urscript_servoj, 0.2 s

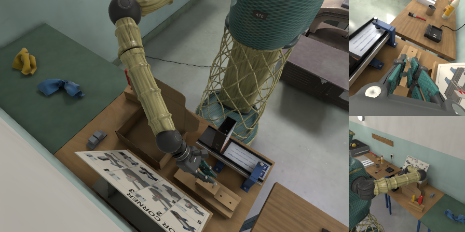R joints 87 24 68 80 -43 -38 -68, 817 105 159, -6 70 -71, 100 8 -1, 13. Torso joints 830. Base. Camera 1102 125 988, -46 -27 -84, -51 86 0
servoj([1.5161, 0.4188, 1.1794, 1.3983, -0.7518, -0.6578, -1.1841])
rq_move(225)
set_torso([0.830])
set_base([0.000, 0.000, 0.0000])

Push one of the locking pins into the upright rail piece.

servoj([1.4724, 0.4363, 1.2556, 1.4017, -0.8451, -0.6905, -1.1306])
rq_move(255)
set_torso([0.828])
set_base([0.000, 0.000, 0.0002])
